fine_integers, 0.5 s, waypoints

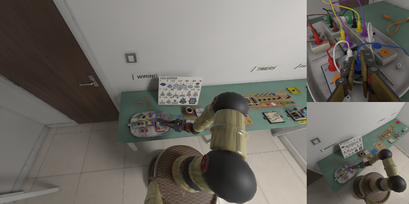R 401 89 66, 38 79 -48, 90 -44 0, 10. Base. Camera 47 189 937, 56 -2 -83, -3 -100 0
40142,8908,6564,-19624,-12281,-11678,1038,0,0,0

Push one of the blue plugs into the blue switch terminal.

40113,8835,6527,-19560,-12264,-11796,2054,-4,14,2
